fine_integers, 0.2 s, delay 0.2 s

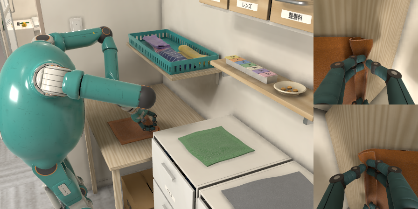R 466 -56 45, 65 2 -76, -76 1 -65, 0, tips 0 -8 144, 12 10 145, -12 9 145. L 466 99 45, 64 -3 -77, 77 1 64, 0, tips 0 8 144, 12 -9 145, -12 -10 145. Base. Camera -68 -1414 868, 34 83 -43, 92 -39 -3
46648,-5637,4516,-18082,18016,-6388,48,0,-839,14354,1151,953,14492,-1151,884,14452,46650,9860,4490,18079,18028,6245,33,0,804,14371,1151,-852,14487,-1152,-1026,14537,0,0,0

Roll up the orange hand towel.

46887,-5614,4800,-16853,16760,-7802,0,0,233,13855,1152,159,14165,-1151,132,14149,46723,9690,4650,16885,16788,7700,0,0,-283,13841,1151,50,14112,-1151,-101,14140,-19,-9,0
